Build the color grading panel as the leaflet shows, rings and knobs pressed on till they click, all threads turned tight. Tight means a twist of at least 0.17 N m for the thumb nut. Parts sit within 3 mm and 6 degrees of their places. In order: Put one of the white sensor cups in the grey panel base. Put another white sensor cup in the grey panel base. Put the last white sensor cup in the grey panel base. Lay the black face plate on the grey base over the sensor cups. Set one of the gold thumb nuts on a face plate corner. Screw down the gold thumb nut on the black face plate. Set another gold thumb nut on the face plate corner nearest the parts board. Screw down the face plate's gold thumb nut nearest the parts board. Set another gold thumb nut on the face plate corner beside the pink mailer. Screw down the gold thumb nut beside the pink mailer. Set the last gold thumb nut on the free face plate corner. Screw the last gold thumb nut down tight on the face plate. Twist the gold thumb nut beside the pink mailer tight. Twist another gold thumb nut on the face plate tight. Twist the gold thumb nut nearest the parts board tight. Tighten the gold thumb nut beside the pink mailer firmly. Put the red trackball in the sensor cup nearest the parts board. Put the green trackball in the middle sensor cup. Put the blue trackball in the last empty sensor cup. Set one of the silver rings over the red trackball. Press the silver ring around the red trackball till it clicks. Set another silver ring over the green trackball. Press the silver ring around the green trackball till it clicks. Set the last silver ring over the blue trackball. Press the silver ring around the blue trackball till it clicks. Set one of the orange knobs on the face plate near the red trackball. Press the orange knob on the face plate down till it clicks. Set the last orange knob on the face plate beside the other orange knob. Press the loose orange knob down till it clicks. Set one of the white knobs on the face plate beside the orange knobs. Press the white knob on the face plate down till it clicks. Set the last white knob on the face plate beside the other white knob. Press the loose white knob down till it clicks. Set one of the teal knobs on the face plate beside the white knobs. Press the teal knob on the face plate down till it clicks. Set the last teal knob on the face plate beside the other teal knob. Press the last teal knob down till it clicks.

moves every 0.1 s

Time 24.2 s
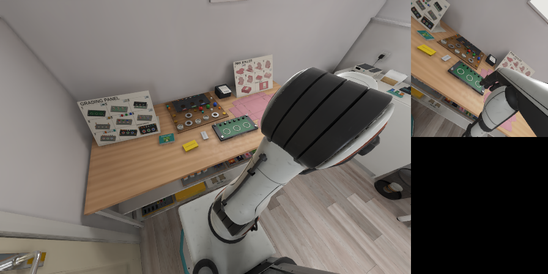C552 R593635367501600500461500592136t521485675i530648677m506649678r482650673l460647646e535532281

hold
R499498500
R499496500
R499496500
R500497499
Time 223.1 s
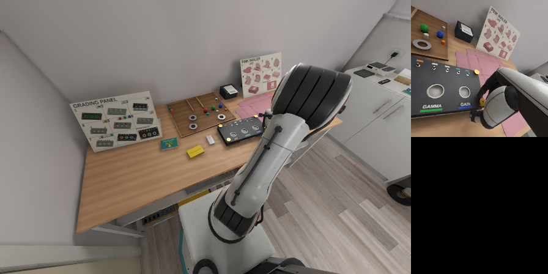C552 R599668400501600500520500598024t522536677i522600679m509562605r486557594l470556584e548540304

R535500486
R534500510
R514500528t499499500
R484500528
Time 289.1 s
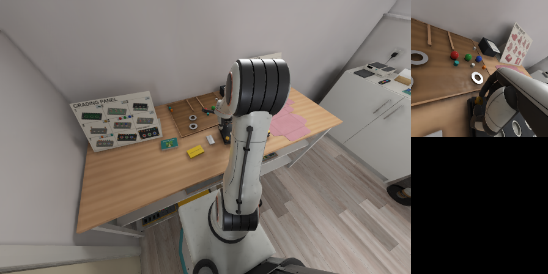C552 R530675414500600500534500594011t524543654i525589656m509562606r486557594l470555585e524538308

Rt500499500i500496500
Ri500496501
Rt501500500i500500501
Rt501510496i501492496m500500497r500500498l500500498
Rt502520492i503484491m500499495r500500496l501500496
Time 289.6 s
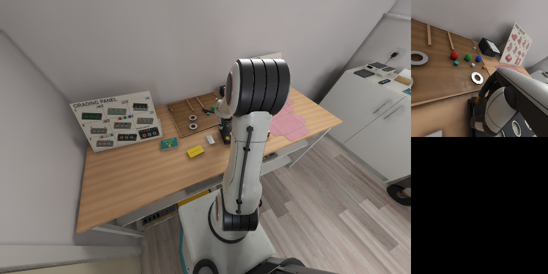C552 R530675414500600500534500594008t524544654i525586656m509562605r486557593l470555584e524538308

Rt503525488i505478487r500500496l501501496
Rt503523489m500500495r500500496l501501496
Rt503524489i504478488m500500495r500500496l501501496
Rm500500496r500501496
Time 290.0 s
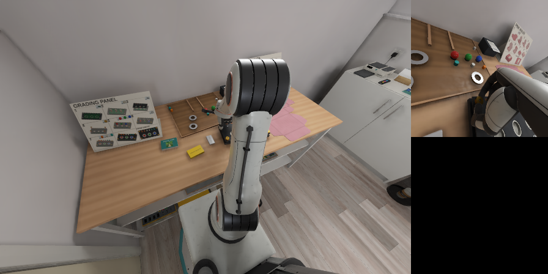C552 R530675414500600500534500594005t524546653i527585655m509561598r486557587l470556579e524538308

Rm500500496r500501496l500501497
Rm500500496r499501496l500501497
Rt506523489m500500496r499501496l500501497
Rt507523489m500501497l500501497
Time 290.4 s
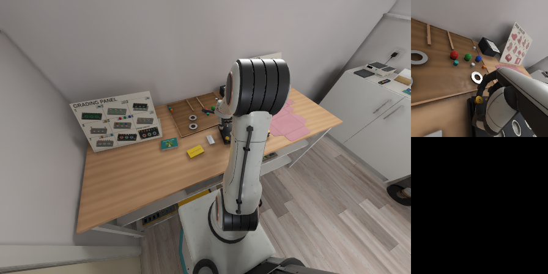C552 R530675414500600500534500594004t522547653i533584655m509561593r486558582l470558575e524538308

Ri497478488m500501497r500502498l500501498
hold
Rt508523489m500502498r500502499l500501499
R500499499500501500500
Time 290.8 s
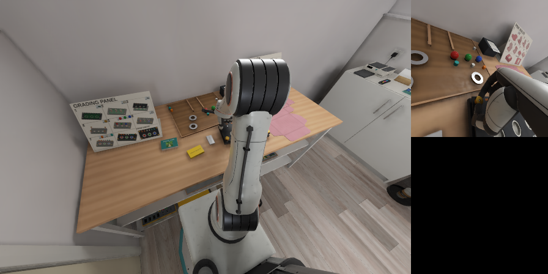C552 R530675414500600500534500594006t524547654i525585656m509563589r486560580l469559573e524538308

R499499499500508500500
R498499499500515499500
R498499499500518499500
R498499499500519500500
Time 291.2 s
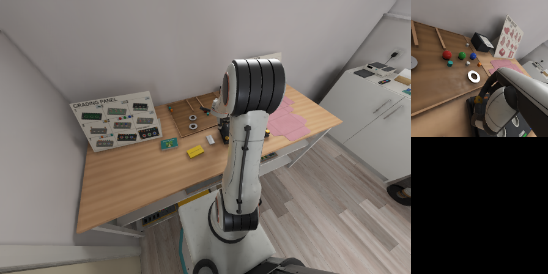C552 R530675414500600500550500586006t524547654i525584656m509564589r486560580l469560572e522539309

R498499499500517500500i504479488r499501499
R498499499500514499500
R498499499500512499500
R497499500500512500500i498478487
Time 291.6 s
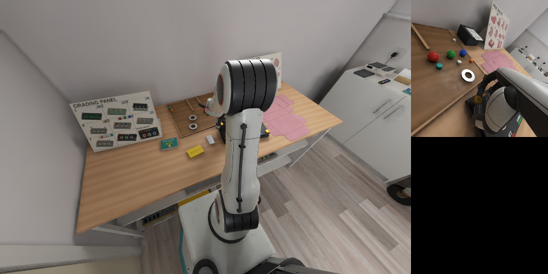C552 R530675414500600501568500573006t524547654i533584656m509564589r485561579l469560572e520540311

R497499500500512500500
R498499499499512499500
R498499499499512499500
R498499499500512500500
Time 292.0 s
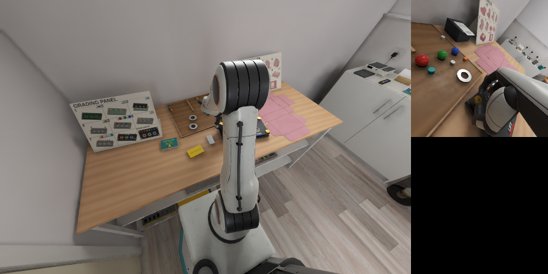C552 R530675414500600500580500560005t523547653i530584656m509564589r485561579l469560572e518542314

R498499499500513500500
R499499499499513500500t509523489i500478487
R499499499500512500500
R499499499500512500500
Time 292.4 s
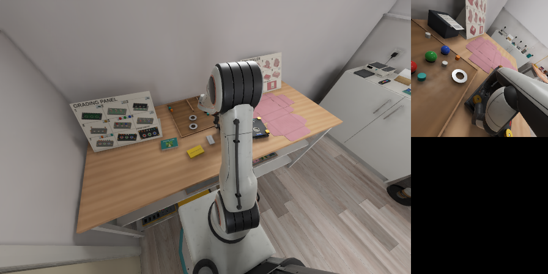C552 R530675413500600500590500544000t525551652i526580654m509564589r485561579l469560572e516543317

R498498501500511500500t506522490i504481491
R500499499500498500500
R501500498
Rt507523488i504479489
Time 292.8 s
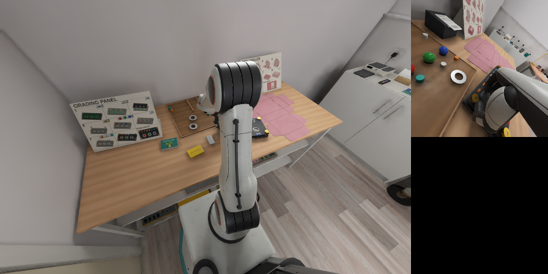C552 R530675414501600501589499545000t525554653i526578654m509564589r485561579l469560572e516543317

Rt503523488i505479488
hold
Rt504521487i504479487
R500499499500500500500t506520488i505478487
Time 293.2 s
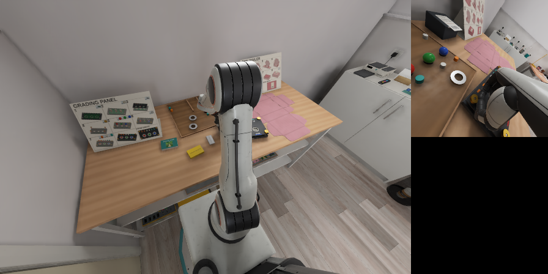C552 R530675414501600501589498545000t522560653i527574654m509564589r485561579l469560572e516544317

hold
Rt507521487i505478486
hold
Rt507522486
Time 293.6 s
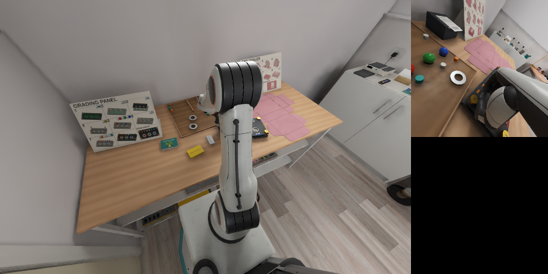C552 R530674414502600501589498545000t522561654i527573655m509564589r485561579l469560572e516543317

R498501498500502501500t506516489i504484489m500499502r500499502l501499502
R497502498500503502500t504498497i501502497m500500506r501496504l501497504
R497502497t502481501i498520501m499500509r501495509l502496508
Rt501475503i497525502m499499509r500498507l500498506
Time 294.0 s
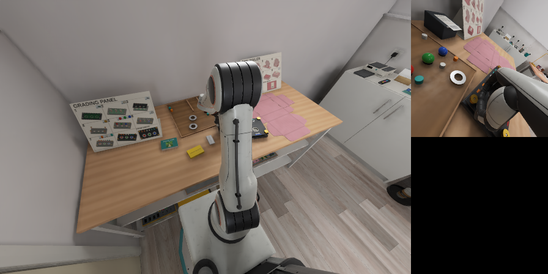C552 R530674414501600501590499544000t523555653i527578654m509563595r486557585l470556577e516543317

R499501498t501478504i496524502r500500505l500499504
Rt501491500i497515501m500499507r500500503l500500502
Rt501499499i498510501r500500503l501500502
Rt500502499i498506502m500500504r500500503l501500503
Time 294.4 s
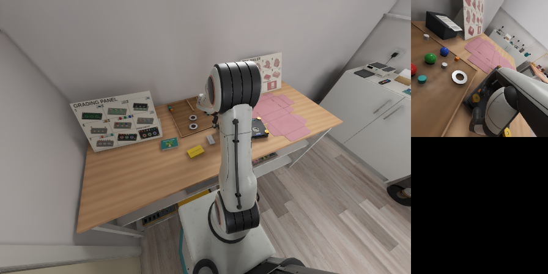C552 R529674414501600501590499544024t524535655i524599655m509562604r486556591l469556582e516544317

Ri498503502
Ri498502502r499501502l500500502
Ri499501502
Rt500501500i499499502r500500501
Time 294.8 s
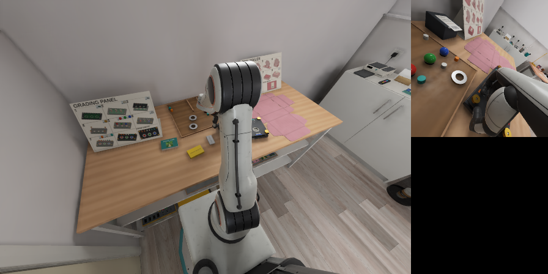C552 R529674414500600501590499544023t524537655i523600656m509562605r486557594l470556584e516544317

R502499497
R502494497i499498501
R501489498500498501500i499498500
R501485498500494500500i499498500
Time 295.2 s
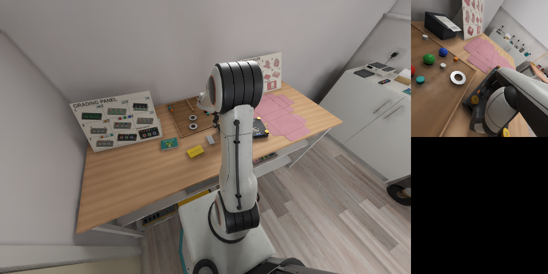C552 R530672413500600501589500545021t524538655i523598658m509562605r486557594l469555585e517542315

R501483499500489500500i500498499
R501484500500485501500
R500489500500482501500
R500495500500482500500i500499499
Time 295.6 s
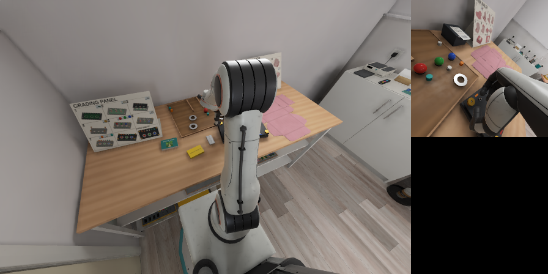C552 R530667414499600501580500560020t524538655i524596657m509562605r486557594l469555585e519539308

R499499500500482500500
R499499501500482501500
R500500501500482501500
R500502500500482501500
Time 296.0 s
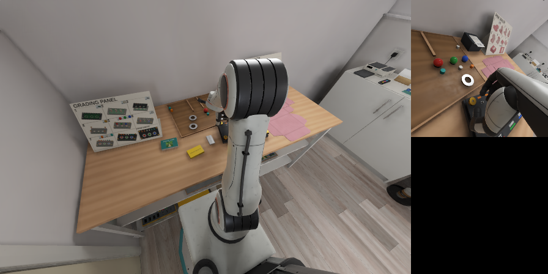C552 R529666414500600500558500582020t524538655i524596656m509562605r486557594l470555585e522537304

R500504499500485501500
R501504499501488501500
R500503499501494501500
R500501499500498500500
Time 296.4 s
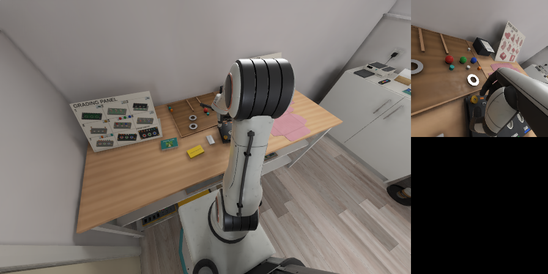C552 R529668414499600500542501591020t524538655i524596656m509562605r486557594l470555585e523537304

hold
hold
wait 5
R501499500
R500502503501499500500
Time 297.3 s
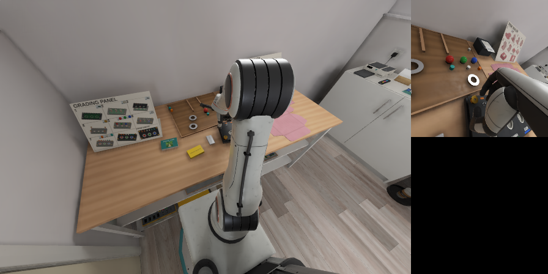C552 R529668414499600499542501591020t524538655i524596656m509562605r486557594l470555585e523537304

R499506505
R499510506500499500500
R500512505500499499500
R500511502
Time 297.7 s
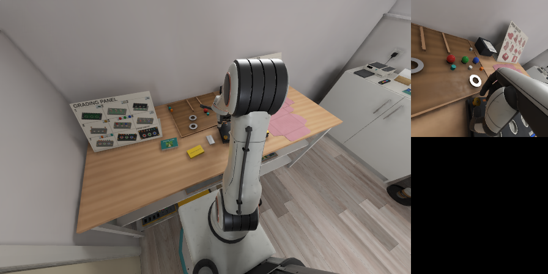C552 R529672417500600500540500592020t524538655i524596656m509562605r486557594l470555585e523539308

R500509500
R500504499
hold
R500500499
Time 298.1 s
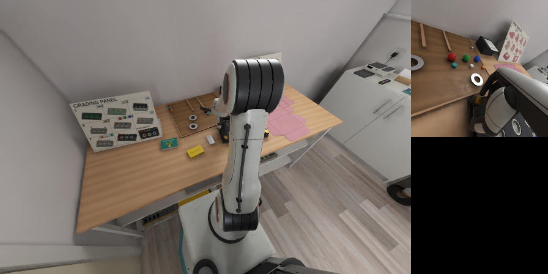C552 R529675417500600500540500592019t524538655i524596656m509562605r486557594l470555585e523539310

Rt500502500i500497500
Rt501504500i501495500
hold
Rt500503500i500495500
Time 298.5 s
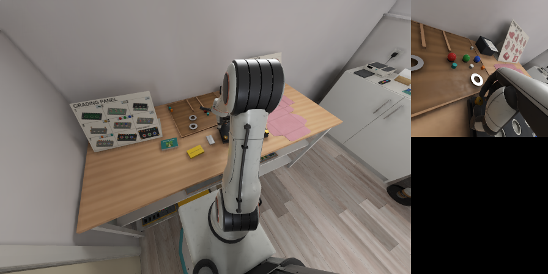C552 R529675417500600500540500592014t524542655i525591656m509562605r486557594l470555585e523540310

Ri500496500
Rt499497500i500496501
Rt500497500i501496501
Ri501495500
Ri500495500
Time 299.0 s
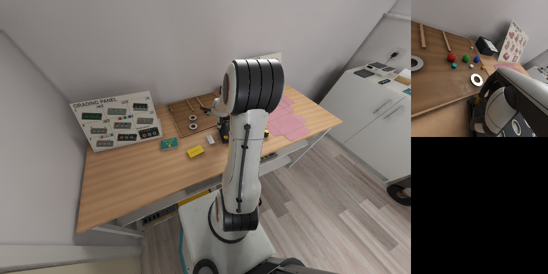C552 R529675417500600500540500592013t524539655i526586656m509562605r486557594l470555585e523539310

Ri500495500
Ri500495501
Ri501495500
Rt501512496i501493496m500500498r500501498l501500498
R500501498t502522492i503485491m500500495r500500496l501501496
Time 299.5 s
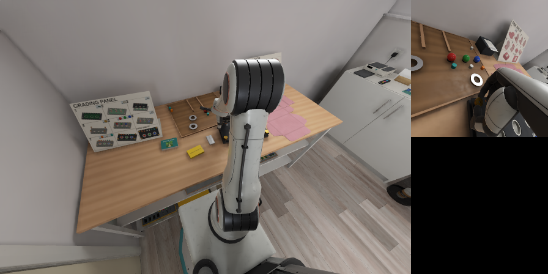C552 R529675417500600500540500591009t524542654i526582656m509562604r486557593l470556583e523539310

Rt503528488i504478486r500500496
Rt503525489m500500495r500500496l501501496
Rt503526489i504477487m500500496r500500496l501501497
Rm500500496r500500496l500501497
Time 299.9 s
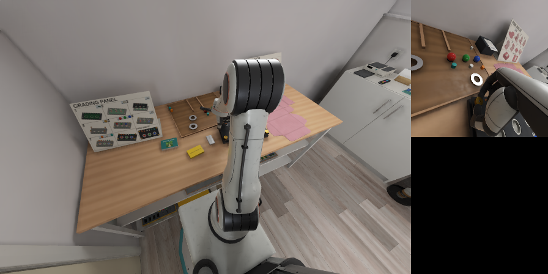C552 R529675417500600500541500591007t525543654i526582656m509562597r486557587l470557578e523539310

R500500500500499500500m500500496r500501496l500501497
Rm500500496r500501496l500501497
Rm500500496r499501496l500501497
R500500499m500501496r499501497l500501497
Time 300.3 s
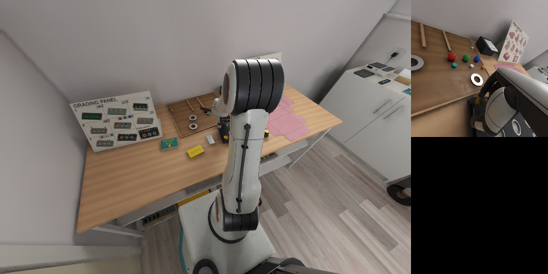C552 R529675417500600500540500592007t525543654i526582656m509562592r486558582l469559574e523539310

hold
Rm500502498r500502498
hold
hold
R500500499500503500500r499502499l500500499
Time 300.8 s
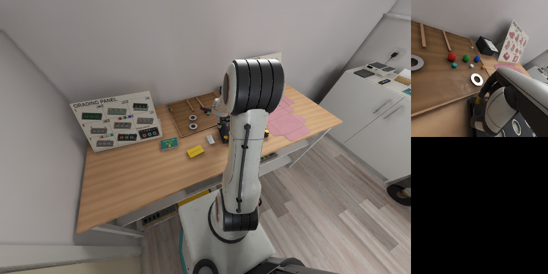C552 R529675417500600500541500591008t525543654i526582656m509564589r486560580l469559573e523539310

R500500499500507500500
R500500499500508500500
R500500499500508500500
R500500499500508500500
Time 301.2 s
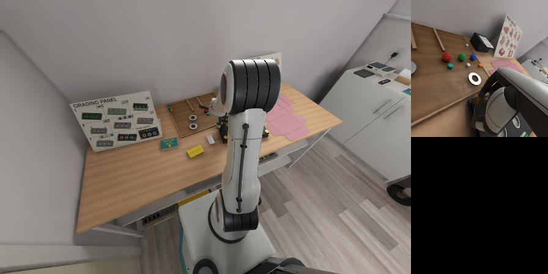C552 R529675417499600500551500586008t523544654i526582656m509564589r485561579l469559572e522540311

R500500499500509500500
R500500499500509500500
R500500499500508499500
R500500499500508499500
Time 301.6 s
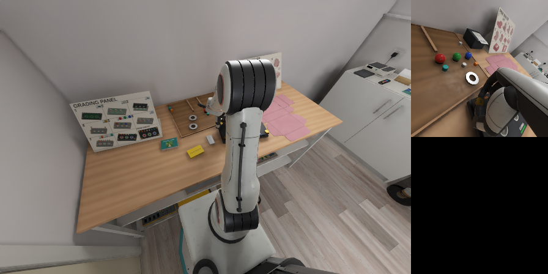C552 R529675417500600500561500579008t520544654i526582656m509564589r485561579l469559572e521541312

R500500499500509500500
R500500499500509500500
R500500498500508500500
R500500498500506500500
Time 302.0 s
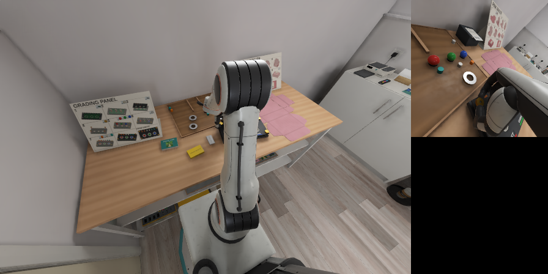C552 R528675417500600500570500571007t518544654i526582656m509564589r485561579l469559572e519541313

R501499499500505500500t510525488i504478488
R501499499500504500500
R500500499500503500500
R500500499500503500500
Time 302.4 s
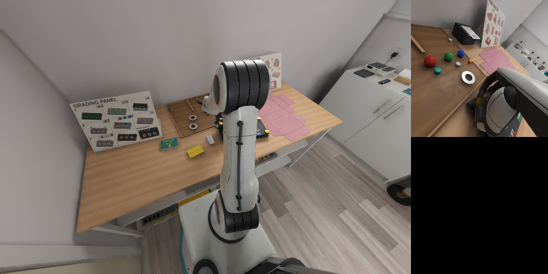C552 R529675417500600500573500568007t519544654i529582656m509564589r485561579l469559572e519542314

R500499499500503500500
R500500499500503500500t511525488i502477487
R500500499500504500500
R500500499500504500500i502478488
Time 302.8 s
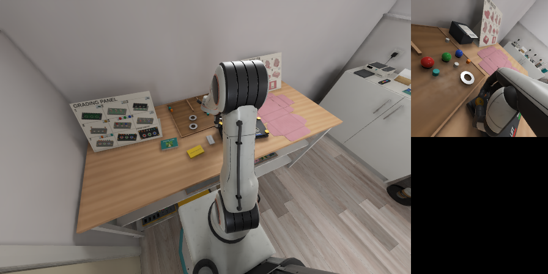C552 R529675417500600501576500565008t520544654i526582656m509564589r485561579l469559572e518542314

R500500499500503500500
R500500499500503500500
R499500499499504500500
R499500499499504500500
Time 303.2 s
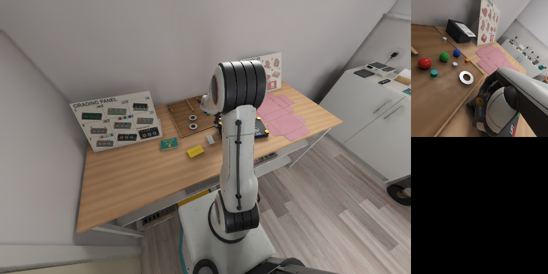C552 R528675416500600500579500561007t520544654i528582656m509564589r485561579l469559572e518542315

R500500499500503500500
R500500499500503500500
R500500499500504500500t511526487
R500499499500499500500
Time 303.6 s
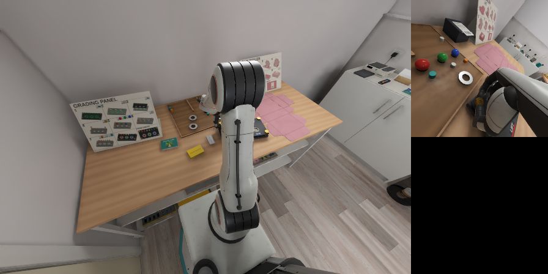C552 R528675416500600501581500559007t520545654i528582656m509564589r485561579l469559572e517543316

R500499499500498500500
Rt512525487i502478487
hold
hold
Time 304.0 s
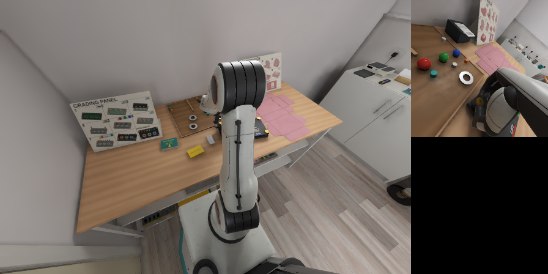C552 R528675417500600501579500561007t520544654i527582656m509564589r485561579l469559572e518543315

Rt509519492i502484492
Rt503506498i501495498
Rt500499500i501500500
Ri500501500
Rt501499500i500501500
Rt501498500i500502500
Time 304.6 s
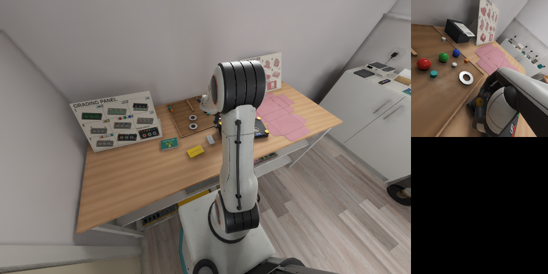C552 R528675416500600501580500560011t519542654i527584656m509564589r485561579l469559572e518543315

Rt501494501i499508500m500499503r500499502l500499502
Rt503491500i498513500m500499508r501496505l501498505
Rt503495501i497513500m500499508r501495506l502496506
Rt503498500i497510500m500500509r500498508l501498507
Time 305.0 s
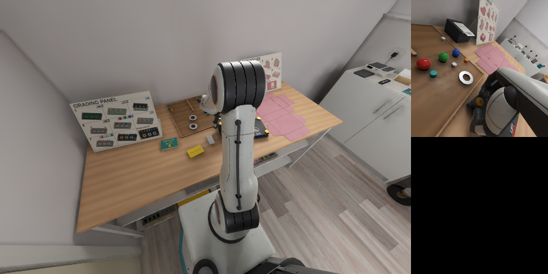C552 R528675416500600501580500560024t522534655i525596656m509563597r486557584l469556577e518543316

Rt502502500i497505501m500499507r500500506
Rt501505499i499499500m500499506r500501507l501500506
Rt501510498i501492499m500499500r500500502l501500501
Rt501515495i502485495m500500496r500501497l501501497
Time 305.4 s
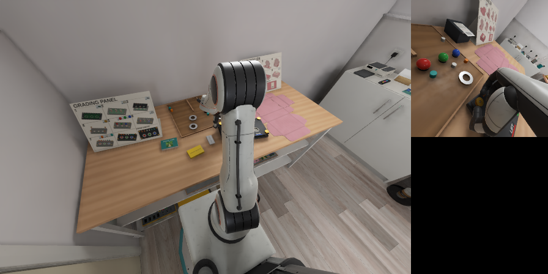C552 R528675416500600501580500560018t524540654i524597656m509562604r486557592l470555583e518543315

R501498499t502519493i503481493m500500495r500500496
R503492500t501514495i502490496m500500495r500500496l501501496
R508484501500501500500t499491503i498510505m500500503r500500503l500500502
R520475504500503500500t499489502i498512505m500500503r500500506
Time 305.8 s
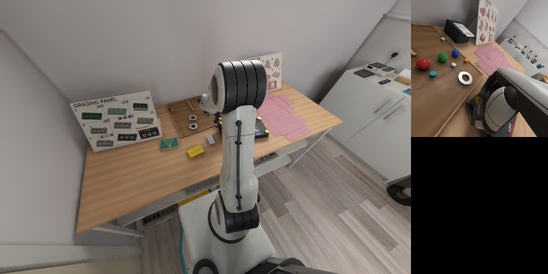C552 R529673416500600500580500560008t525545654i526587653m509561599r486557588l470557579e518542314

R534472506500506501500t499488502i498510504m500500503
R544479507500509501500t500497500i500501500m500500504l500500503
R551487508500512500500t500502499
R555494509500513499500l500499502
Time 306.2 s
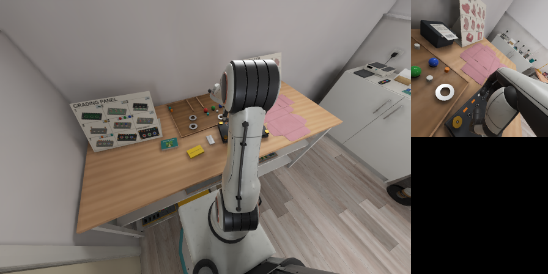C552 R547664420499600500587501549022t524536655i524596657m509561605r486557594l470556584e524541313

R555498509500513499500t500502500
R554499509500514499500
R554499508500514499500
R555501509500513499500
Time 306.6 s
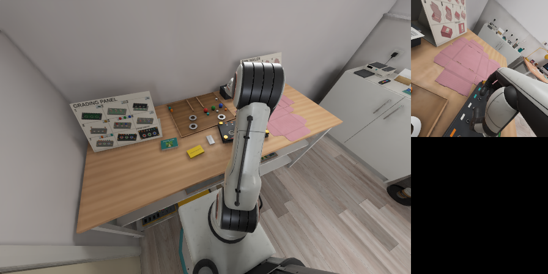C552 R571663424499600500595501531020t524538655i524596656m509561605r486557594l469555585e531546321

R554503509500513499500
R550506508500513498500
R542508507501512498500
R528509504501510498500
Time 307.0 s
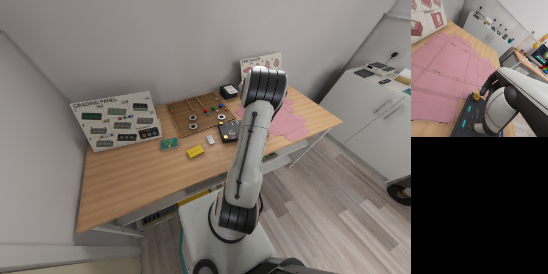C552 R592666427499600499599501512020t524538655i524596656m509561605r486557594l469555585e539554329

R513508501500507499500
R504505500500504499500
R501502500
hold
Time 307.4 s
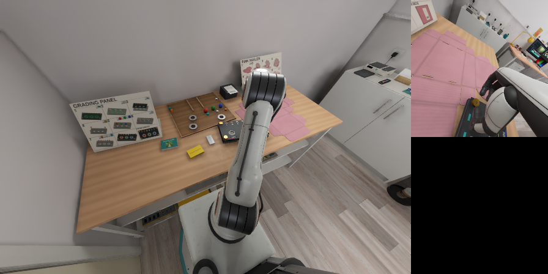C552 R596668428499600499600501505020t524538655i524596656m509561605r486557594l469555585e540557333

hold
hold
hold
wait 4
R501494497
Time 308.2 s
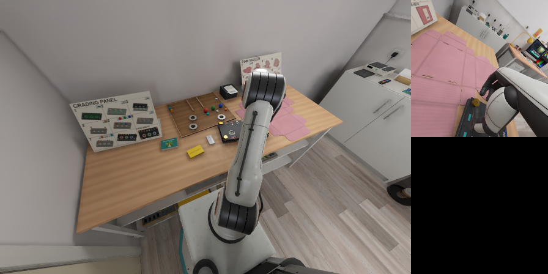C552 R596668428500600499600500505020t524538655i524596656m509561605r486557594l469555585e540557333

R502490496500501500500
R503492495
R502497496
R501503497
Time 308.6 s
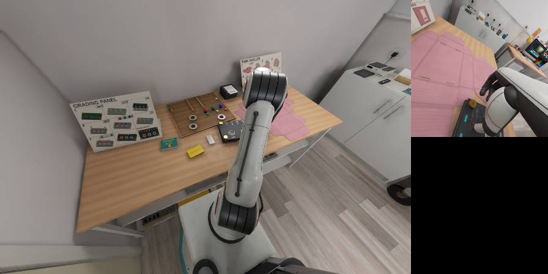C552 R597666427500600499600500505020t524538655i524596656m509561605r486557594l469555585e540556331

R500506498
R500506498
R500502499
hold
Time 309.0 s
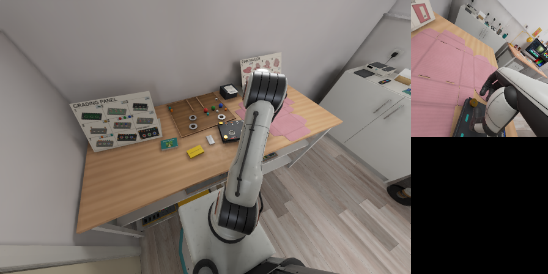C552 R597669426500600499600500504020t524538655i524596656m509561605r486557594l469555585e541556332

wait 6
R499502501501500500500
R499505502501499499500
R499509501
R499511500
